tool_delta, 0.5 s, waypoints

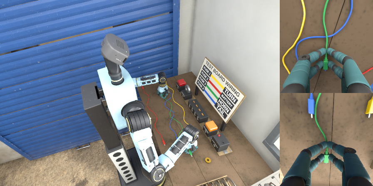R 175 1088 509, 0 100 0, 96 0 27, 0, tips 19 -4 131, 19 9 131, -19 11 131, -19 -11 130. L 55 1106 1030, 0 100 0, -86 0 -51, 0, tips 19 8 132, 19 -8 132, -19 -14 131, -19 10 131. Base. Camera 1922, -10 71 70, 99 14 0

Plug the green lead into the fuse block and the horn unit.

R507494459499500485500t500524484i500464474m500464475r500535476 L501507457506500518500t500472482i500539470m500536476r500464475 B500500500
